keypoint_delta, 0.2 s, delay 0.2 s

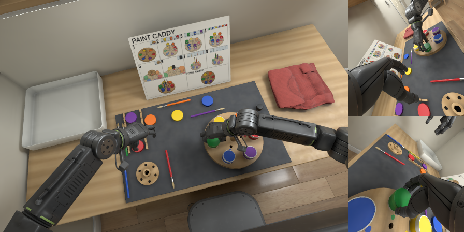R 82 823 245, 2 100 -2, -99 2 12, 46, tips 12 8 104, 20 67 105, 4 67 105, -8 36 47, -18 35 42. L -165 683 205, 0 100 1, -73 1 -68, 61, tips 13 -2 105, 20 -76 105, 5 -76 106, -8 -33 55, -18 -33 50. Base. Camera 894, -8 91 40, 100 9 0

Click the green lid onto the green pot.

R500493500486500502516499498t505546482i498475493m500476491r500499501l500500500 L500499499497501497504500503t500500500i500500500m500500500r500500500l500500500 B500500500
